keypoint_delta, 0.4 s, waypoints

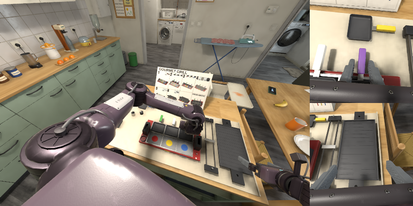R 450 521 128, 13 77 63, 98 0 -21, 110. L 216 616 373, 17 82 54, 96 0 -30, 30. Base. Head 37 46. Camera 665, 0 72 69, 100 0 0

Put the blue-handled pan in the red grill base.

R500500500500500500500500500 L491465504507500500479501501 B500500500
